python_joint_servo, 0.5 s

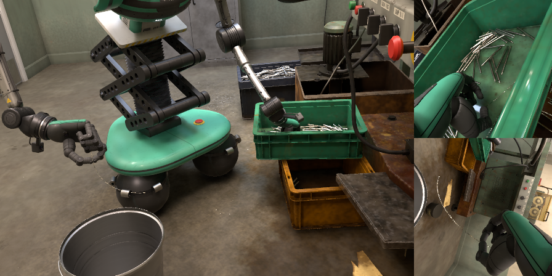R joints 2 101 -39 94 50 53 -51, 492 -460 506, 88 -4 -47, 6 100 2, 0, tips 18 38 106, 20 50 108, 7 45 64, -10 42 57, -21 41 52. L joints 27 13 -20 63 -22 -75 127, 418 325 196, 1 -1 -100, 15 -99 1, 6, tips 17 -32 106, 18 -62 107, 6 -44 74, -10 -40 66, -22 -39 59. Torso joints 14. Camera 1310 -720 952, -72 52 -46, 62 77 -10
right.servo_j([0.039, 1.765, -0.680, 1.643, 0.878, 0.927, -0.884])
right.gripper.move(0.000)
right.move_thumb(0.018, 0.038, 0.106)
right.move_index(0.020, 0.050, 0.108)
right.move_middle(0.007, 0.045, 0.064)
right.move_ring(-0.010, 0.042, 0.057)
right.move_little(-0.021, 0.041, 0.052)
left.servo_j([0.475, 0.222, -0.348, 1.100, -0.377, -1.317, 2.219])
left.gripper.move(0.006)
left.move_thumb(0.017, -0.032, 0.106)
left.move_index(0.018, -0.062, 0.107)
left.move_middle(0.006, -0.044, 0.074)
left.move_ring(-0.010, -0.040, 0.066)
left.move_little(-0.022, -0.039, 0.059)
torso.move(0.014)

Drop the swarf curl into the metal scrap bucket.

right.servo_j([0.178, 1.320, -0.594, 1.183, 0.389, 0.950, -0.613])
right.move_thumb(0.018, 0.042, 0.105)
right.move_index(0.020, 0.046, 0.105)
right.move_ring(-0.010, 0.043, 0.057)
left.move_thumb(0.017, -0.031, 0.107)
left.move_ring(-0.010, -0.040, 0.065)
left.move_little(-0.021, -0.039, 0.059)
